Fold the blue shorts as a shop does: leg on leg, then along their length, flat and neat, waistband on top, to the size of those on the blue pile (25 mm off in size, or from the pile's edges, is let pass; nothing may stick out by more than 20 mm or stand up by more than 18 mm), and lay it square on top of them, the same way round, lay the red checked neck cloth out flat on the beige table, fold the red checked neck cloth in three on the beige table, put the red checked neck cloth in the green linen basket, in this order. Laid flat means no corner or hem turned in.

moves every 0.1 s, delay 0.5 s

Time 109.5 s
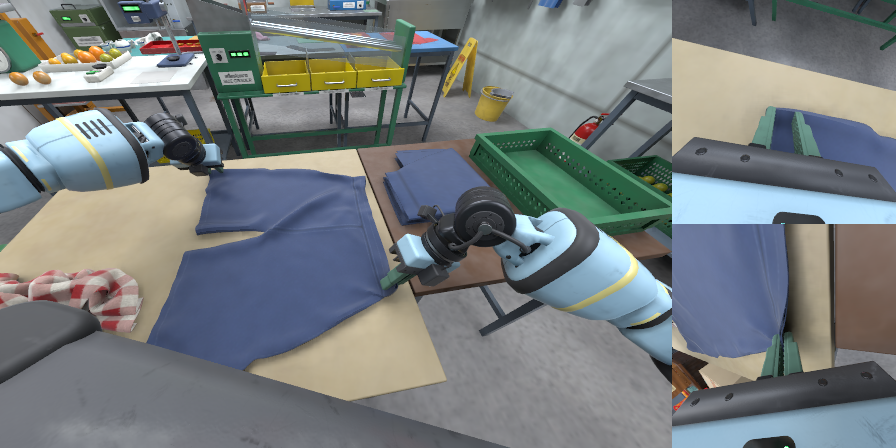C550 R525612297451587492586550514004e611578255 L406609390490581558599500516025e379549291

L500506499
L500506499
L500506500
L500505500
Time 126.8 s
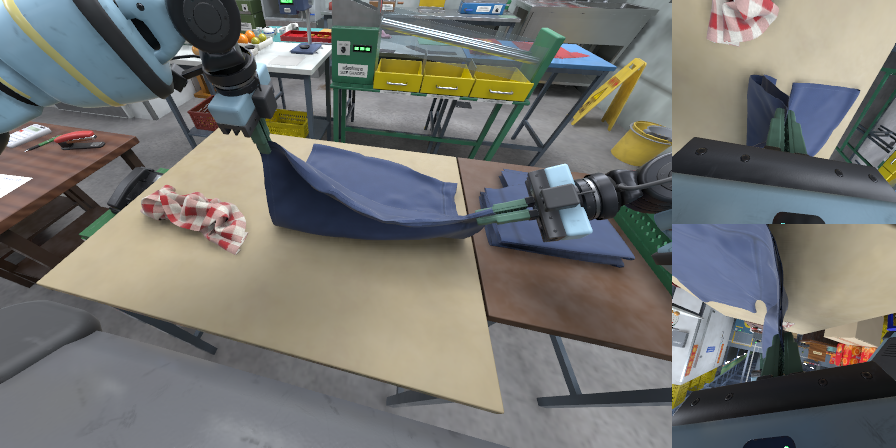C550 R565583316418553520504540408004e629569233 L465565348506597525522474594003e395529300

hold
hold
hold
hold
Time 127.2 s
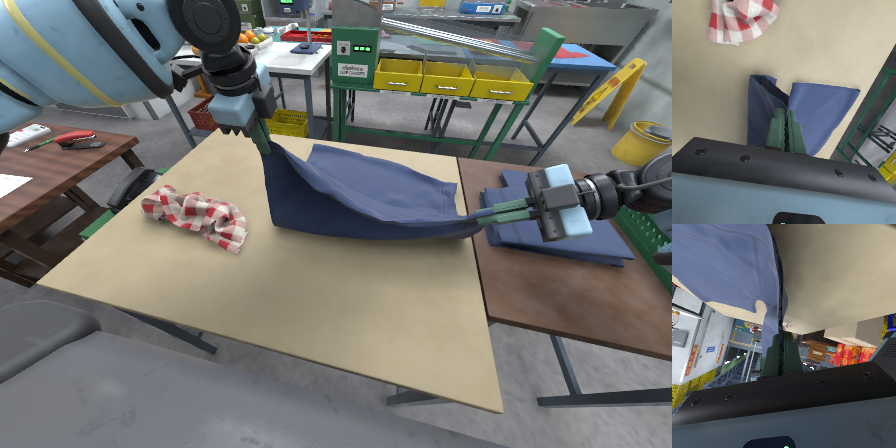C550 R565583316418553520504540408004e629569233 L465565348506597525522474594003e395529300

hold
hold
hold
hold
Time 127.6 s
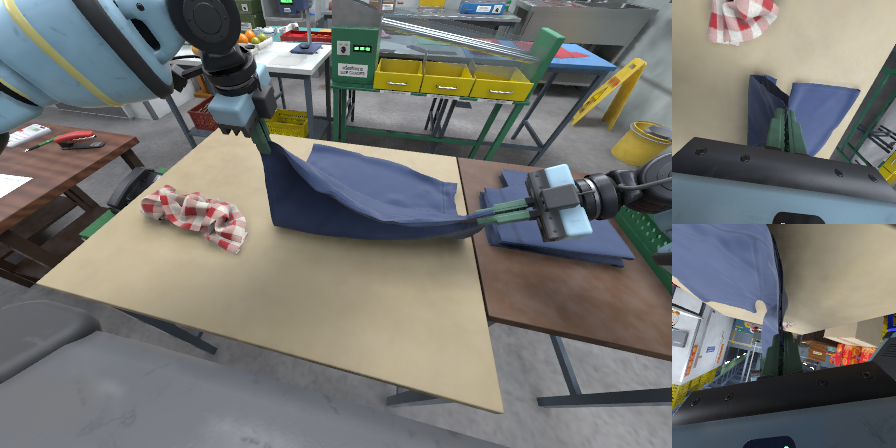C550 R565583316418553520504540408004e629569233 L464565348506597525522474594003e395529300

hold
hold
hold
R499497500495503502500 L501493501498501500500
R499495501489507503500 L501485502496501501500
R499494501487508503500 L502481502495501502500
R499494501488508503500 L502483502495500502500
R499496500493505502500 L501489501497500501500
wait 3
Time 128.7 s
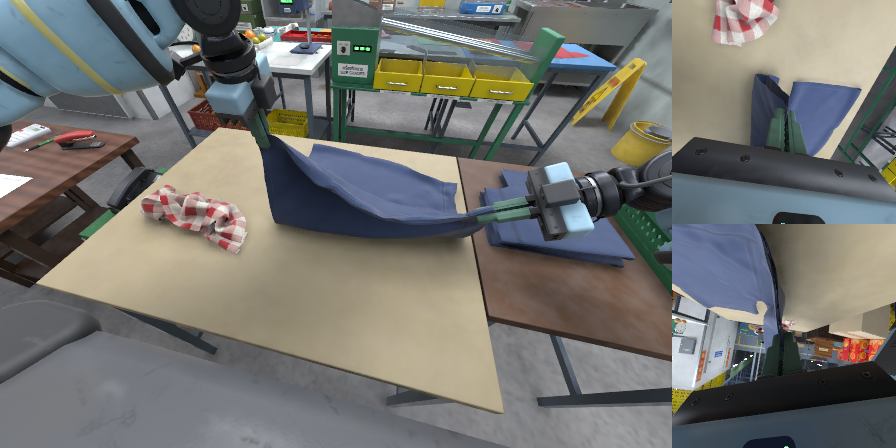C550 R564581317417553520495528404004e630568233 L465560348505598520524480595003e398527301

hold
hold
B502500500
B503500500
R500500501 B505500500
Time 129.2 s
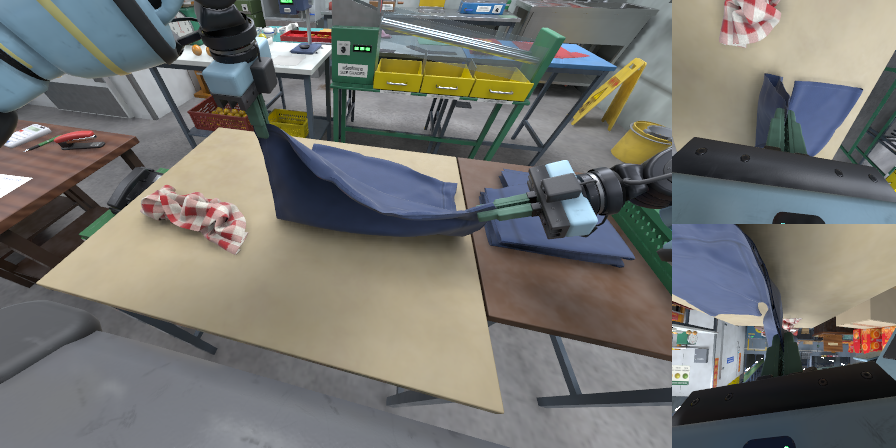C550 R564580317417553520490522403004e630567233 L465557349504598517524482596003e400525302

L500500501 B506500499
B507500499
B508500499
B509500500
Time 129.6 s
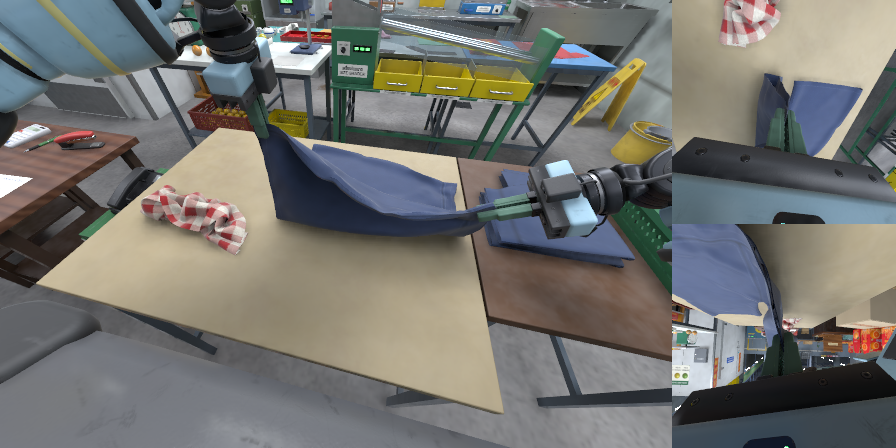C550 R564580317417553520490522403004e630567234 L465557349504598517524482595003e400525302

B510500500
B510500499
B510500499
B511500499
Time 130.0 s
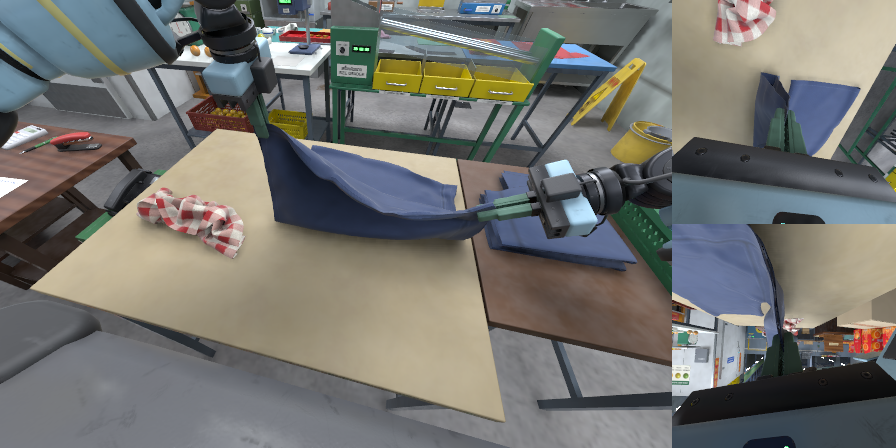C550 R564580317417553520490522403004e630567234 L465557349504598517524482595003e400525302

B511500499
B510500499
B509500500
B509500500
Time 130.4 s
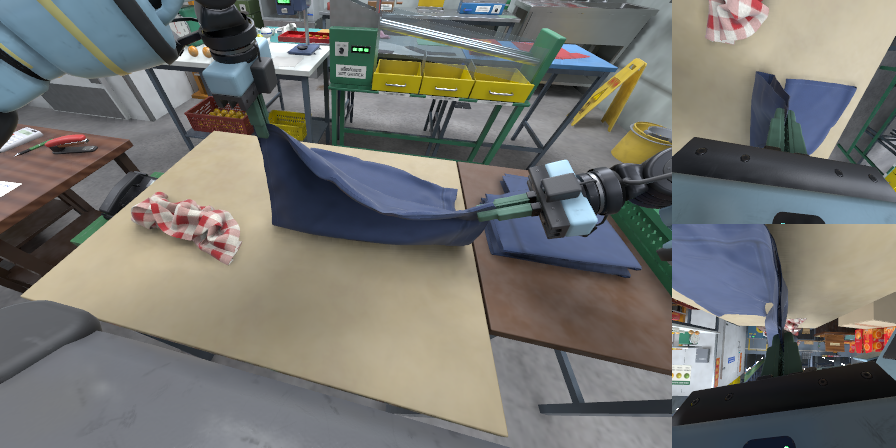C550 R564580317417553520490522403004e630567234 L465557349504598517524482596003e400525302

B508500499
B507500499
B505500500
B504500500
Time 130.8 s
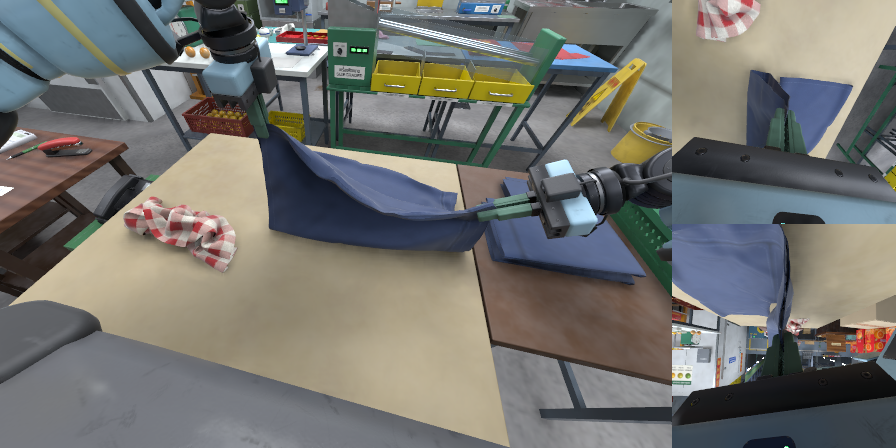C550 R564580317417553520490522403004e630567233 L465557349504598517524482596003e400525302

hold
B501500500
hold
hold
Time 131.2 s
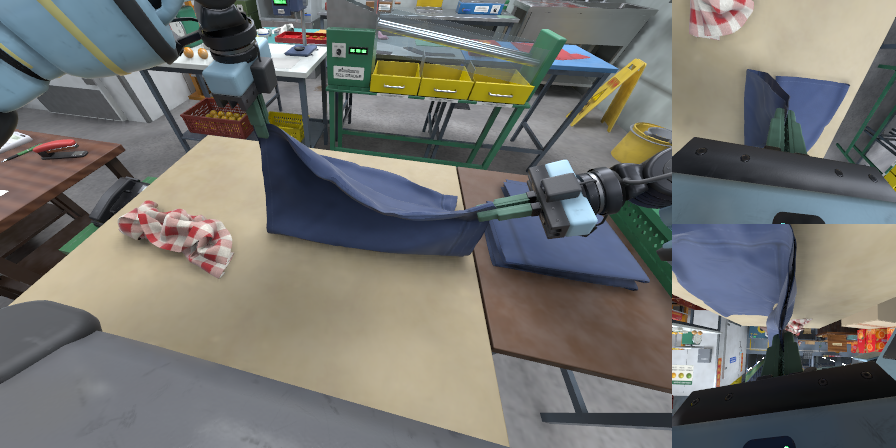C550 R564580317417553520490522403004e630567233 L465557349504598517524482596003e400525302

hold
hold
hold
hold
hold
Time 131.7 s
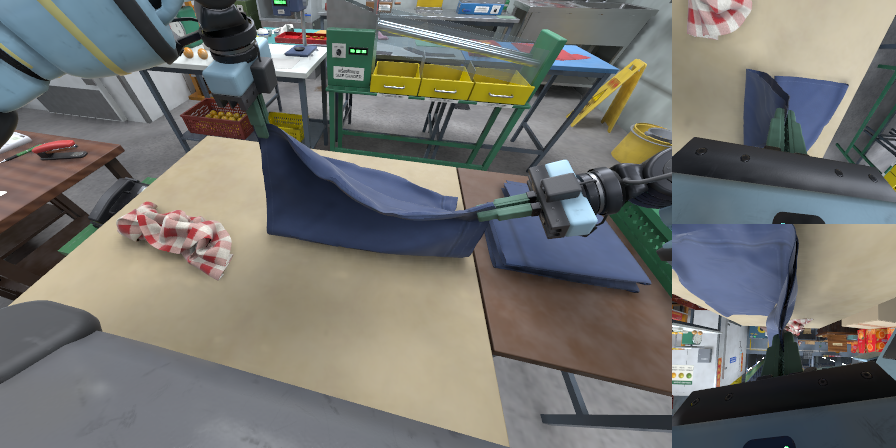C550 R564580317417553520490522403004e630567234 L465557349504598517524482596003e400525302

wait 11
R500500507495503501500 L501501511501500500500
R501500513491506502500 L503502521502500499500
R501501516489507502500 L504504526503499499500
R502501516489506502500 L504504525
R502501515488506502500 L504505524503500500500
R502502515488507503500 L504506524503500499500
R502503515489507502500 L503507523503500499500
R502503515490507501500 L504507523504500499500
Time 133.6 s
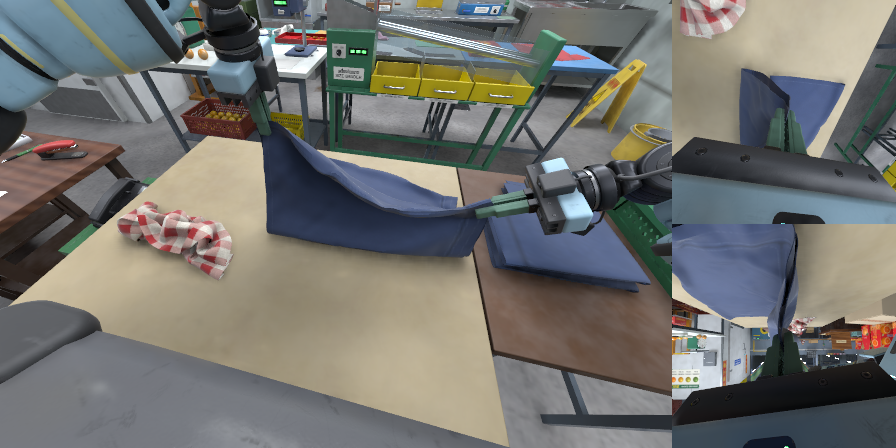C550 R564580320417553520485514402004e628567237 L466558355505598519523481595003e403526303

R502504514491506501500 L504508522504500499500e509502503
R502505514492505501500 L504510522504499499500e508502502
R503506514492505501500 L504512521505500499500
R503507514492506501500 L504514521505500499500
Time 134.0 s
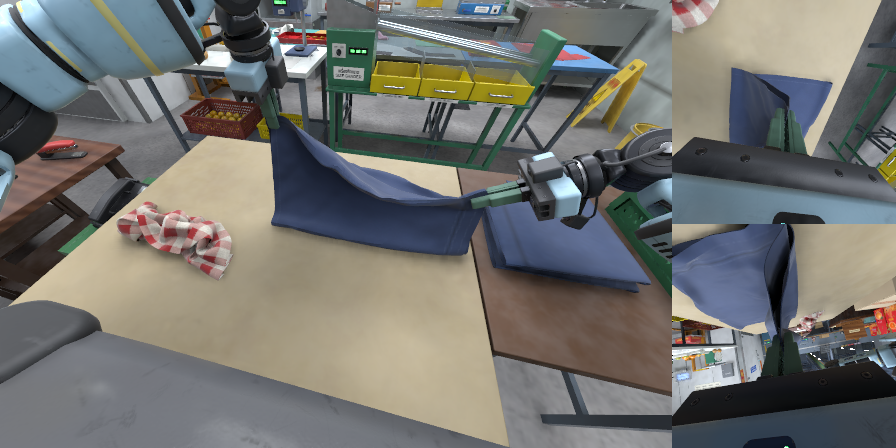C550 R565581327417553519475496403004e625566243 L468561365505597522523477595003e409528306

R503509514492506501500 L504516520504500499500
R503509513492505501500 L504516520504500499500
R503509512492505500500 L504517519504500499500
R502509512492506500500 L504517518505500499500
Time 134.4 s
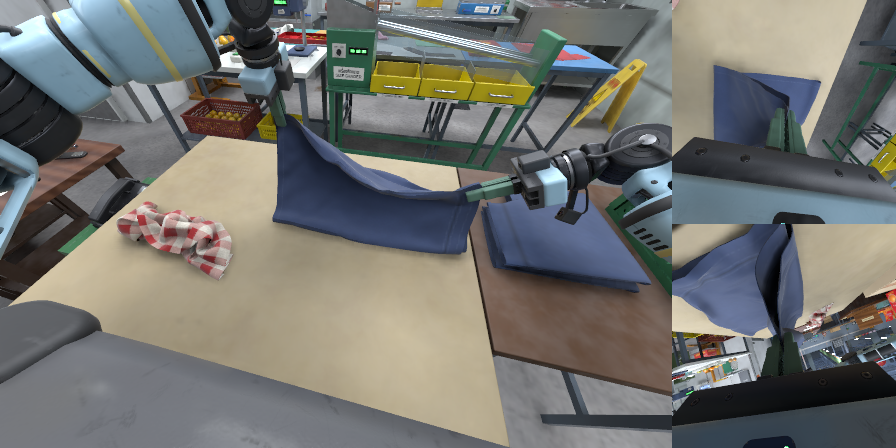C550 R566583333418554519467483407004e622565248 L469565375507596528522472593003e413529307

R502509512492506500500 L503517518505500499500
R502509511492506500500 L503517517505500499500
R502509511492506500500 L503518517505500499500
R503510511492506500500 L503518516505500499500
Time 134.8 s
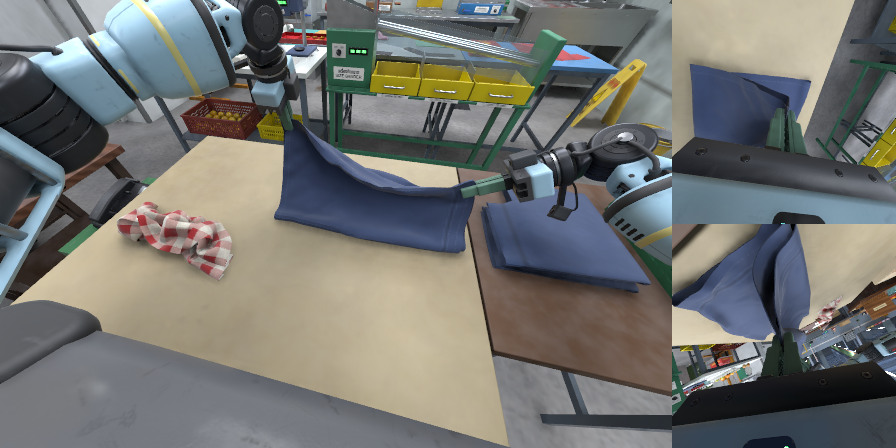C550 R567587339419555519461471413004e618565253 L471572383508594533522466592003e417534309

R502511510491506499500 L503519516505500499500
R502511509491505499500 L503519515505500499500
R501510509492505499500 L502520514505500499500
R502510509492506499500 L502520514505500499500
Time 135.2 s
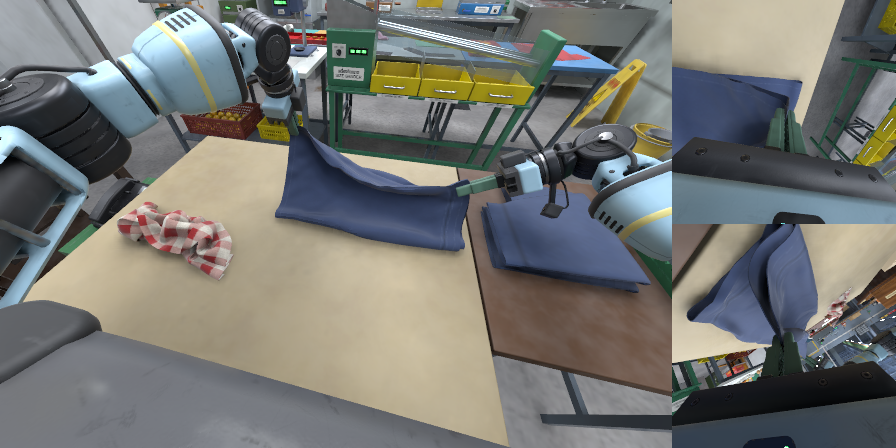C550 R568591344420557519453461421004e614564257 L473579391509592539521460589003e420538310

R502511508492507500500 L503520513504500499500e507509500
R502511508492507500500 L503520512504500499500e508508501
R501510507491507500500 L503521511505500499500
R501509507491507500500 L502522510505500499500
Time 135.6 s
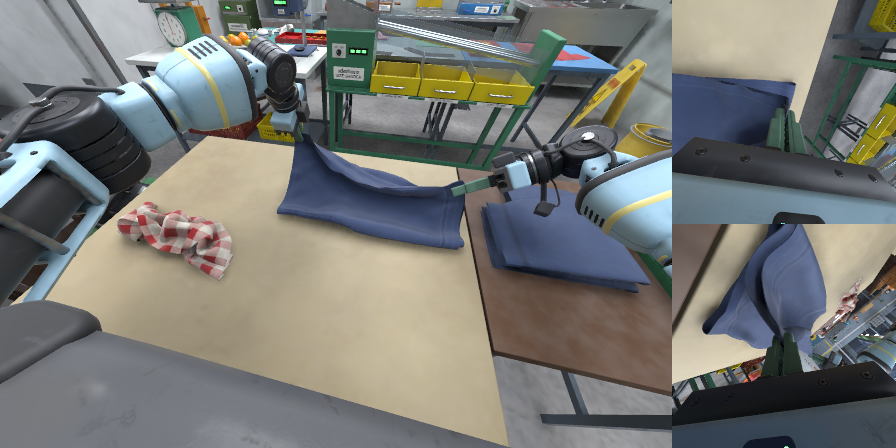C550 R569596348422560518447452430004e610564262 L474587398510589545520454586003e423543311

R501510507491507500500 L502523509504500499500
R501509506492506500500 L502521509504500499500
R501506504495504500500 L501513505503500499500
hold
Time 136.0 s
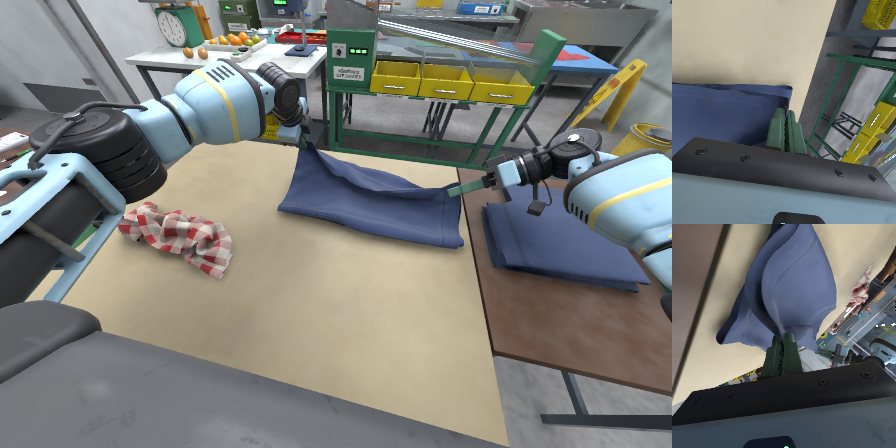C550 R570600351424562518440444442004e605563265 L475596403512586550520448583003e426548311

hold
hold
R501503501498502501500 L501503500
R503505503495504501500 L502506500
